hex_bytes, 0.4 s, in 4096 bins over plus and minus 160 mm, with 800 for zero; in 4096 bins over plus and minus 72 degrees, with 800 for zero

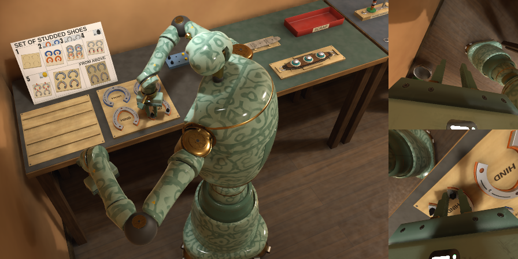R -209 1264 1154, -1 100 -1, -100 -1 10, 24. L -328 1178 692, 0 100 0, 70 -1 71, 35. Base. Camera 1303, -1 77 64, 100 1 0

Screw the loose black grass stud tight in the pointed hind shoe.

7FF80080280480126AC94800800800800800800AF2800800800
